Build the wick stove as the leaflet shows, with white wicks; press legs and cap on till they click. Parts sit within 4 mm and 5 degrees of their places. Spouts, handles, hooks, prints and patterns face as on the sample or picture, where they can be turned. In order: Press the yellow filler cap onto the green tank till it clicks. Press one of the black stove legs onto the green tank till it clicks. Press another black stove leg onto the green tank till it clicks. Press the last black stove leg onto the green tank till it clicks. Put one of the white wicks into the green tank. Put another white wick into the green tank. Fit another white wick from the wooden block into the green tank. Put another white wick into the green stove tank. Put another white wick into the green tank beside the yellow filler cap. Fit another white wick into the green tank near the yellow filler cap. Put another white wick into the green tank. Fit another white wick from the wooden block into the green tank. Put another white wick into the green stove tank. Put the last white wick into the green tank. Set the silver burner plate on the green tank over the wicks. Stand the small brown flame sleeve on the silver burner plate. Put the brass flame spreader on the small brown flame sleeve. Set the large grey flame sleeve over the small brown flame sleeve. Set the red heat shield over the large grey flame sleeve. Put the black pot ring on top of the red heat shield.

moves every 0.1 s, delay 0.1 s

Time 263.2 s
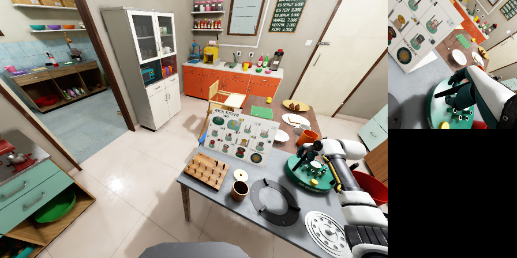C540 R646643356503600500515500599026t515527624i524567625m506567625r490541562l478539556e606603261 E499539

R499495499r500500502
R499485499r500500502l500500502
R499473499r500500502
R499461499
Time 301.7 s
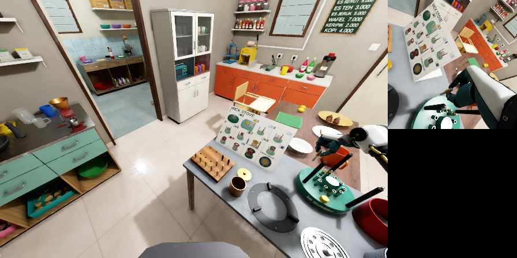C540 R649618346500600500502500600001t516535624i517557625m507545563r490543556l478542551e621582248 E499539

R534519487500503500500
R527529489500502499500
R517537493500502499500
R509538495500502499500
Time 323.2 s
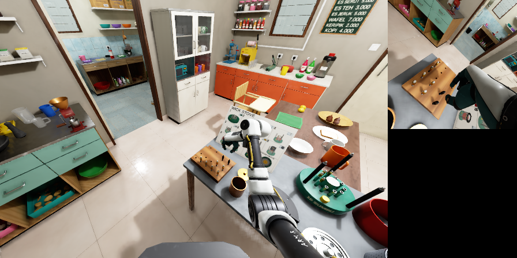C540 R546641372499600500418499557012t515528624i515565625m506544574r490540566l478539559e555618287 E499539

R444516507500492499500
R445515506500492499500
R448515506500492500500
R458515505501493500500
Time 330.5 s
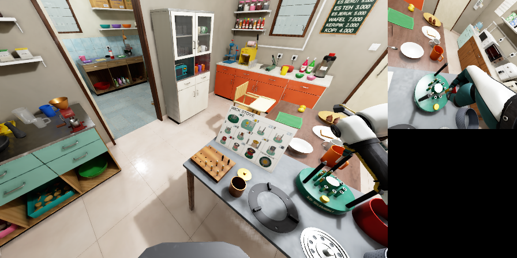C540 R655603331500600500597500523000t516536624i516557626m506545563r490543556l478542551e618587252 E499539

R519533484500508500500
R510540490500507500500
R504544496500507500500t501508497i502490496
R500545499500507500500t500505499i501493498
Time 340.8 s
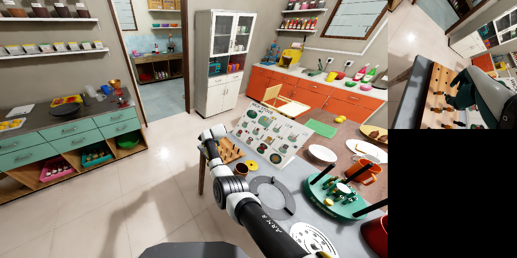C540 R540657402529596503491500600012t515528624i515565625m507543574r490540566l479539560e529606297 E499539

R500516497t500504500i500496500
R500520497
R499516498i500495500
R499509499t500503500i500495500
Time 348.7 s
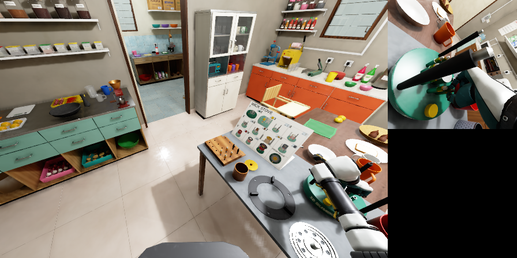C540 R671653314511595472598494518001t515535623i516556625m507545562r490543556l478542551e606609250 E499539

R499497499t500498500i500501500
Rt500496500i500502500
Rt500496500i500503500
hold
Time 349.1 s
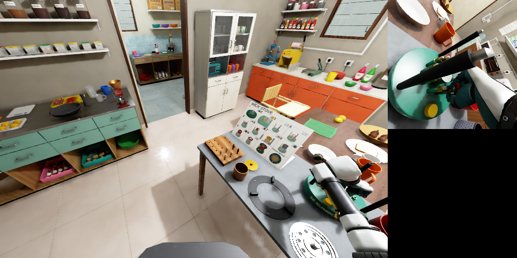C540 R671653314511595472598494518005t515532623i516558625m507545562r490543556l478542551e606608249 E499539

Rt500500501i499504500m500500502r500499502l500499501
Rt500500501i499504500m500497504r500500504l501498505
Rm500499507r500498506l500499504
R499496500t500499500m499500504r500499503l501498504
R499487500m499500503r500500502l500499504
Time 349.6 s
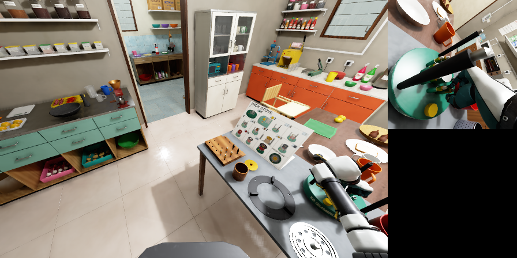C540 R671653314511595472598494518008t515530624i515563625m507543566r490542560l479540554e606608249 E499539

R497476500m499501504r500500502l501499504
R489468501m500501504
R479467503t501499500i500501500m500501504r500500502
R468478506502496502500r500500502l500500501
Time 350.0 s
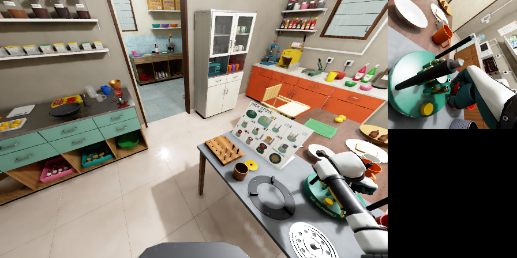C540 R669645314511595472598494518009t515530624i515564625m506544571r490541563l479539559e609605248 E499539

R459490508504493503500t500499500
R452500508504491504500m500500501r500499501
R448503510504491504500r500499501
R446504511504492504500
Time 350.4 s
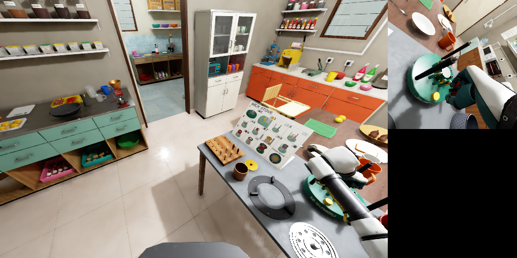C540 R654640318510597477597496526011t515529624i515565625m506544573r490541565l479539559e610604243 E499539

R444505512504492504500
R445504513504492504500
R445504513504492504500
R446504515504492504500
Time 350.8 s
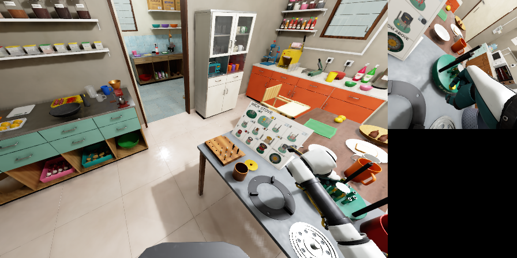C540 R632643323508598484593499537011t515529624i515565625m506544574r490540566l479539559e602615243 E499539

R447504517504492504500
R449504520505492504500
R449504523505491504500
R450505526504491504500
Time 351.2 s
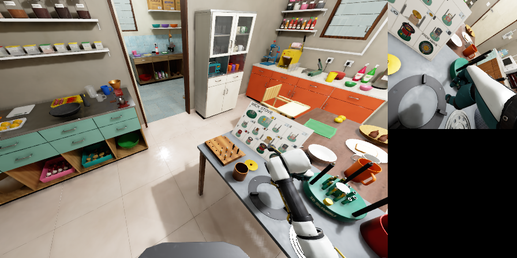C540 R611645330504600491588501547011t515529624i515565625m506544574r490540566l479539559e583628249 E499539

R452505527504492504500
R454505530505492504500
R455504532505491504500
R458504534504491503500
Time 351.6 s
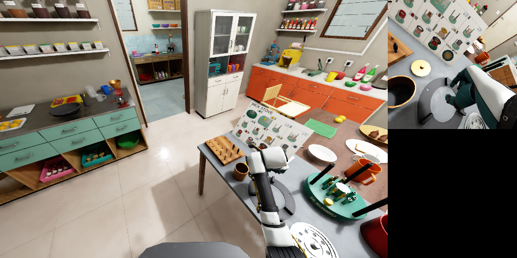C540 R591647342499600497582502557011t515529624i515565625m506544574r490540566l479539559e562634258 E499539

R459504536504492503500
R461504538505492504500
R462504540505492504500
R464504541505492504500
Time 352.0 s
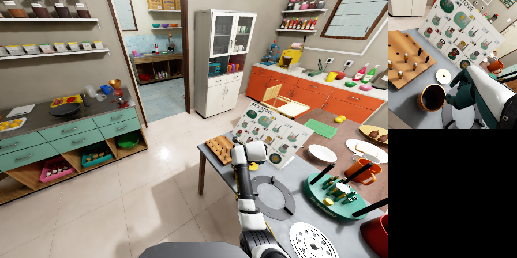C540 R575649357494600502574503567011t515529624i515565625m506544574r490540566l479539559e547632267 E499539

R464503541505492503500
R465503540505492503500
R465503540505492504500
R467503538505492504500
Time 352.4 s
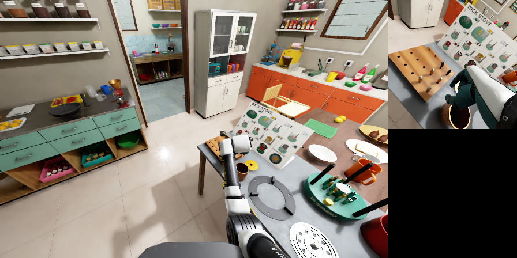C540 R560652375489599508566502575011t515529624i515565625m506544574r490540566l479539559e538627276 E499539

R470504535505492504500
R478509525
R487512514
R494509505501500500500
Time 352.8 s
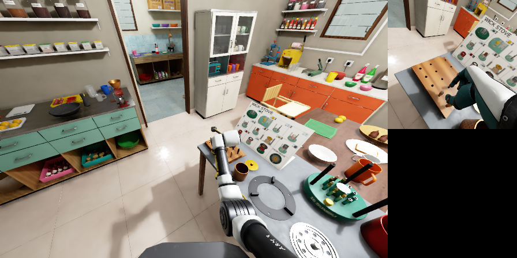C540 R548654389483598511558500582011t515529624i515565625m506544574r490540566l479539559e534620284 E499539

hold
hold
hold
hold
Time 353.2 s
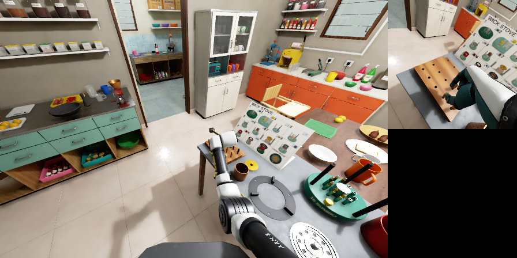C540 R547657391483598512558500582011t515529624i515565625m506544574r490540566l479539559e533620285 E499539

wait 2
R500499499
hold
R500498498
hold
R499498499
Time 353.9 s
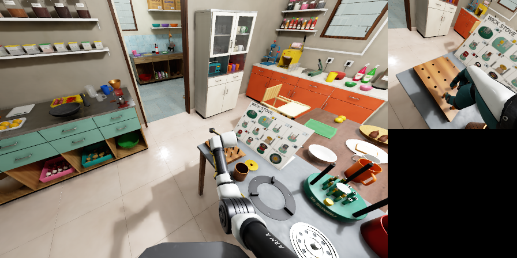C540 R547657391483598512558500582011t515529624i515565625m506544574r490540566l479539559e533620285 E499539

hold
R499503499
R499512499
R499519499t500504500i500496500
R499518499
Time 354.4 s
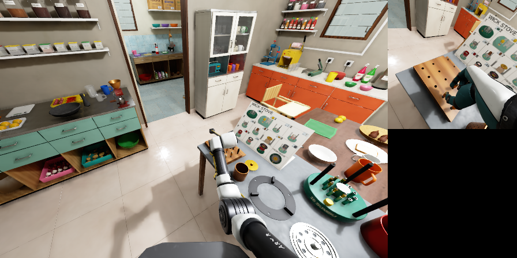C540 R547659391483598512558500582011t515529624i515565625m506544574r490540566l479539559e534620285 E499539

R499512499t500504500i500496500
Rt500504500i500496500
Ri500496500
Rt500503500i500496500
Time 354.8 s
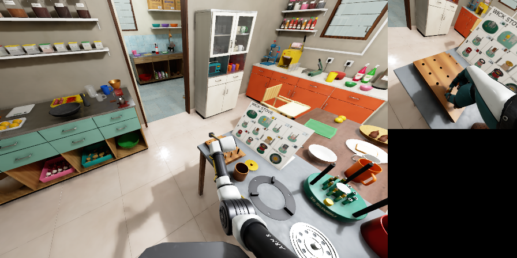C540 R547665391483598512558500582004t515533624i516561625m506544574r490540566l479539559e534620284 E499539

Rt500504500i501495500
Rt500503499i500497499
Rt500507497i501493497m500500497r500500497l500501498
Rt501508497i501493497l501500497
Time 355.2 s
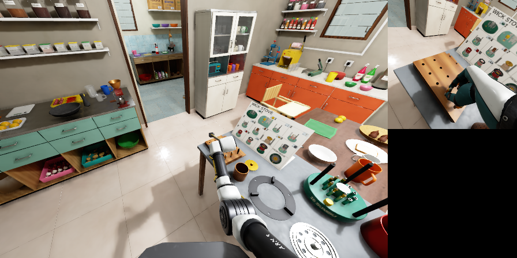C540 R547665391483598512558500582001t515535625i516558626m506544574r490540566l479539559e534620284 E499539

Rt501509497i501491497m500500497l501501497
R499496499t501509498m500500497r500500497l501501497
R499487499m500500497
R499475499500501500500m500500497r500500497l500500498
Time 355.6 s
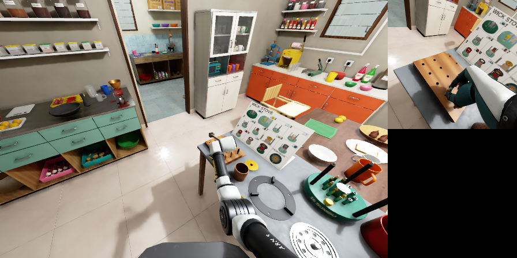C540 R547665391483598512558500582000t515535624i516557625m506544571r490540562l479540556e534620284 E499539

R502462499t501510497m500500497r500500497l500500498
R507455498500502500500i501491497m500500497l500500498
R516455497500502500500m500500497r500501497l500501498
R525459497500503500500i501490497m500500497l500501498
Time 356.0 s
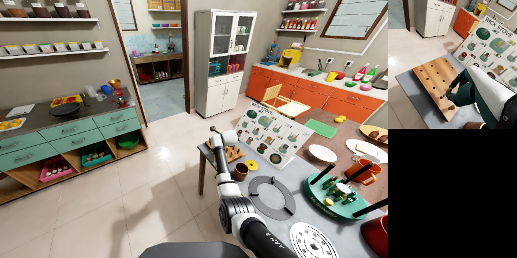C540 R548652390483598512559500581000t515536624i516558625m506544567r490540559l479540553e534619286 E499539

R535469495500506500500t501510497m500500497
R542477494500509500500i502489497r499501499l500501499
R549485493500511500500i502489496
R553489493500511500500t502511496r499501499
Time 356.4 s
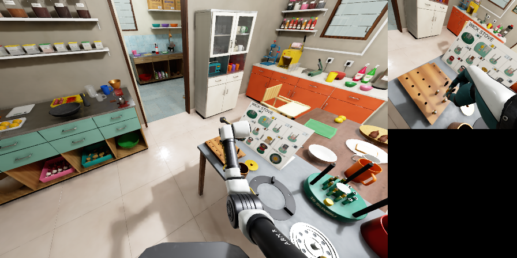C540 R562639389484598514565500576000t515536624i516557626m507545563r490542557l478541551e541618288 E499539

R556492492500511500500r500501499
R556494492500510500500
R556494492500509499500
R556494491500509499500
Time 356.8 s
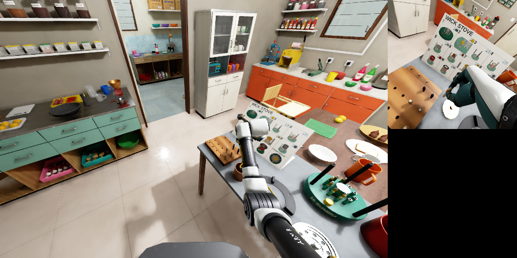C540 R585637386486598516576500565000t516536624i516557625m507545563r490543556l478542551e556617288 E499539

R555494488500509500500
R554494486500509500500
R554493483500509499500
R554493481500509499500
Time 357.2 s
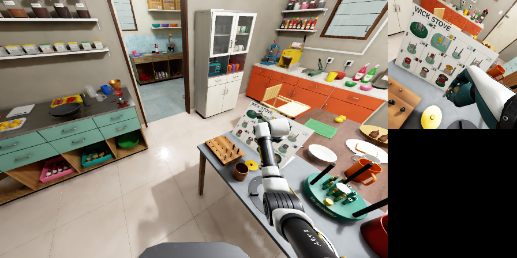C540 R608635382488598518584500555000t516536624i516557625m507545563r490543556l478542551e570614286 E499539

R552494478500509500500
R551493476500509500500
R550493474500509500500
R549493472500509500500
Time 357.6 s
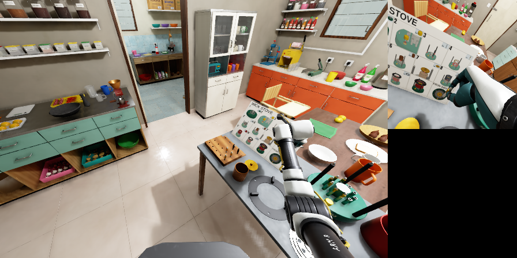C540 R630633373491598519590500543000t516536624i516557625m507545563r490543556l478542551e583610281 E499539

R547494469500509499500
R546493467500509499500
R544493465500509500500
R543493463500509500500
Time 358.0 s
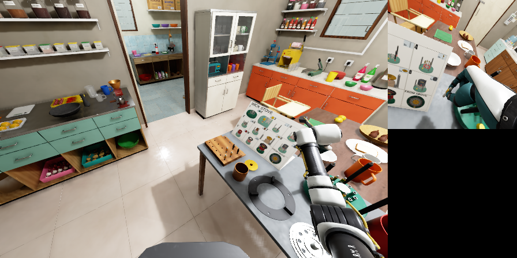C540 R650631361494598520595500532000t516536624i516557625m507545563r490543556l478542551e596607273 E499539

R543493462500509500500
R542493462500508500500
R542493461500508500500
R541494461500509500500
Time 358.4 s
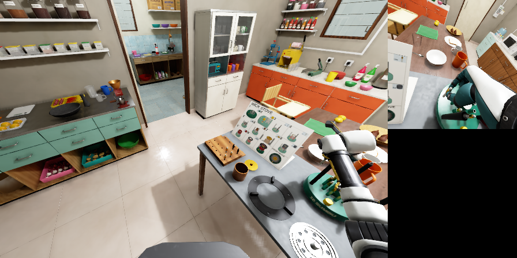C540 R668629347495598521598500519000t516536624i516557625m507545563r490543556l478542551e608600261 E499539

R538495464500511499500
R533498468500511499500
R528509473500508500500
R525520476500505500500
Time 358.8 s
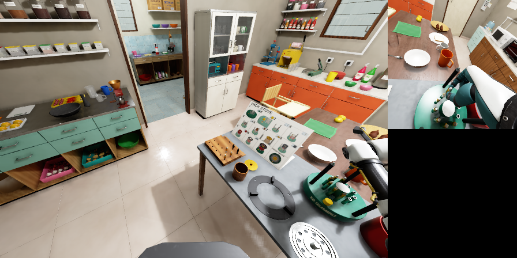C540 R684628332499598521600500505000t516536624i516557625m507545563r490543556l478542551e616592252 E499539

R515526484
R505524493
R499514498500501500500
hold
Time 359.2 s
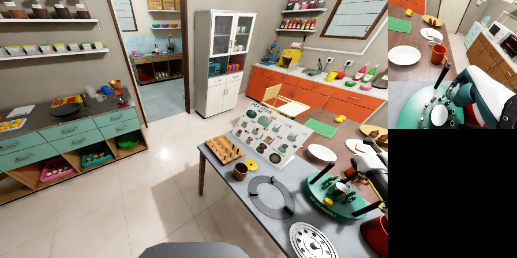C540 R692638326499598521600500501000t516536624i516557625m507545563r490543556l478542551e615593250 E499539

R498498499
R498498499500500499500
hold
hold
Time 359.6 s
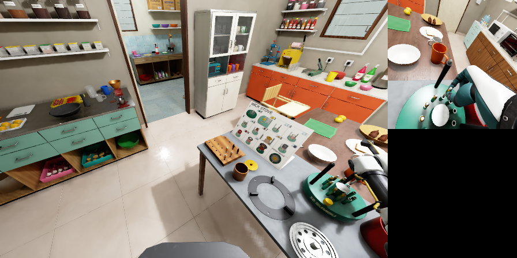C540 R692640326500598521600500500000t516536624i516557625m507545563r490543556l478542551e615594251 E499539

R498502497500500496500
R496505496501500493500
R496507496
R497506498
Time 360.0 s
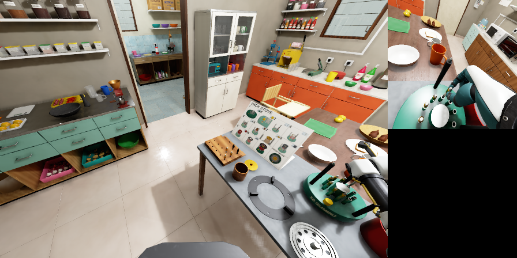C540 R691641325505598521600495500000t516536624i516557625m507545563r490543556l478542551e615595248 E499539

hold
R498500500
hold
hold
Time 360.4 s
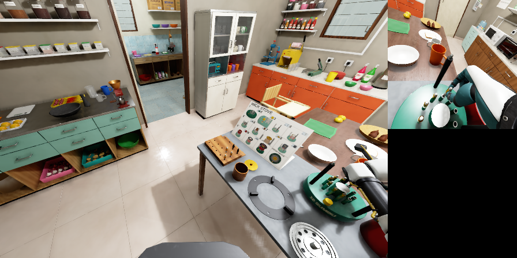C540 R691643325506597522600494500000t516536624i516557625m507545563r490543556l478542551e615596248 E499539

hold
R499506499
R499514499
R498521499
R498524499
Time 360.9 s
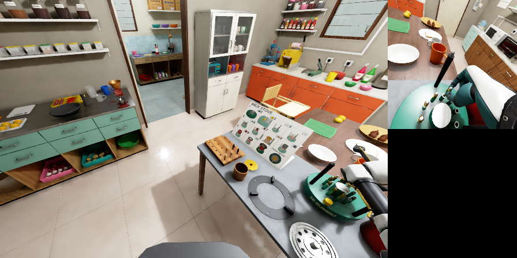C540 R692646325506597522600494500000t516536624i516557625m507545563r490543556l478542551e614598249 E499539

R498523499
R498519500
R498511499
Rt500508498i501492498
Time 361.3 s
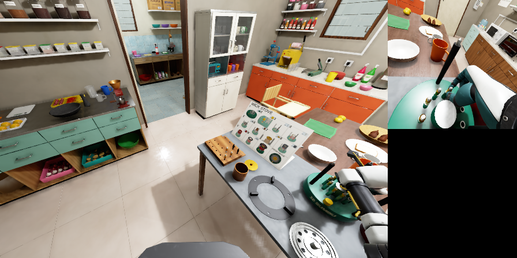C540 R692653325506597522600494500000t516536624i516557625m507545563r490543556l478542551e611602252 E499539

R498502499499500500500t500503499i500497499
R498499499t500499500i500501500
R498498499t500497500i500503500
Rt500495500i500505500
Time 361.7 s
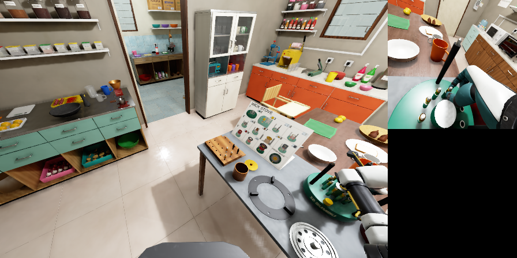C540 R692653325506597522600493500002t516535624i516558625m507545563r490543556l478542551e610602252 E499539

hold
Rt500498500m500500502r500499502l500499501
Rt499499500i499502500m500500504r500499504l501498503
hold
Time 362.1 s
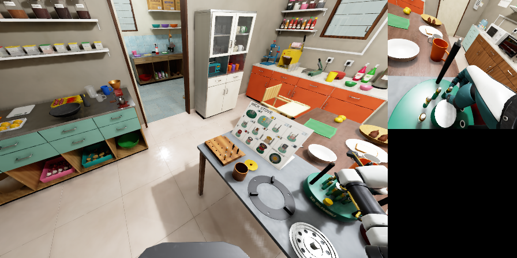C540 R691653325506597522600494500008t516531624i516563625m507544564r490542557l478541552e610602251 E499539

Rm500500503r500500503
Rm500500502r500500502l500500502
R498497499t500499501r500499501
Rm500499501
Rm500499501
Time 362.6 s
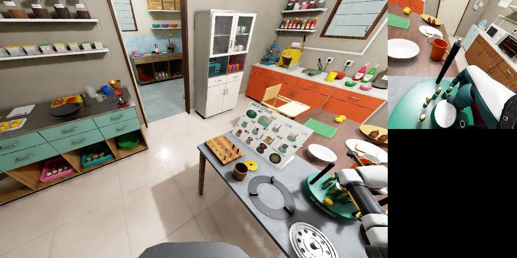C540 R691653325506597522600494500008t515531624i515564625m507544568r490541561l478540555e610602251 E499539

hold
hold
R499486499500499500500t500498500
R498474500500498499500
R496461502499497499500t500499500m500500502r500500502l500500501
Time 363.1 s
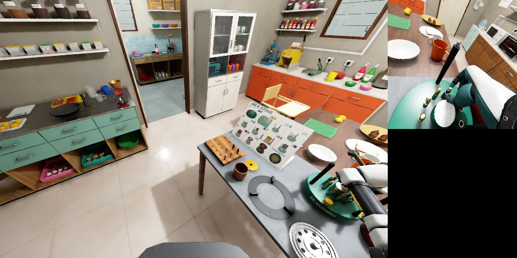C540 R691650325506597522600493501009t515530624i515564625m507543569r490541561l478540555e611601250 E499539

R491457506499497500500t500499500i500501500l500500502
R484457514499496500500m500500502r500500503l501499503
R478464520499495499500m500500502
R474476524498491498500m500500502r500500502
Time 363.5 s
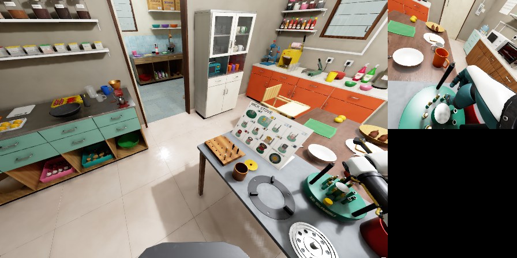C540 R687634329506598521600493506010t515529624i515565625m507543571r490541563l479539558e616594247 E499539

R473487526497488498500m499500502r500500502l500500501
R471496529496485498500m499500502l500500501
R468500533496484497500
R463503536496484497500m500501502
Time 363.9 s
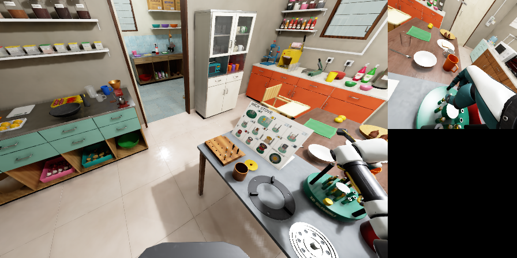C540 R676630340506598517597490524010t515529624i515565625m506543573r490540566l479539559e613597253 E499539

R460504539496486498500
R458504540497486498500
R457505540497486498500
R456505538497486497500
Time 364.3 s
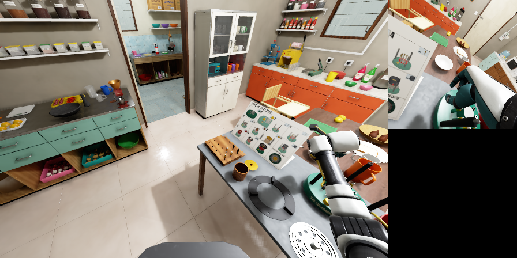C540 R660632356505599513589489544011t515529624i515565625m506544574r490540566l479539559e602605266 E499539

R454504536497486497500
R453504533497486497500
R452504531497486498500
R450504529497486498500
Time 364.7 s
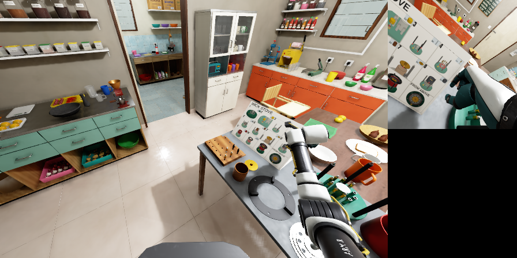C540 R642635371507599509578489562011t515529624i515565625m506544574r490540566l479539559e589609278 E499539

R448504526497486498500
R446505523496486497500
R446504521496486497500
R445504519497486498500
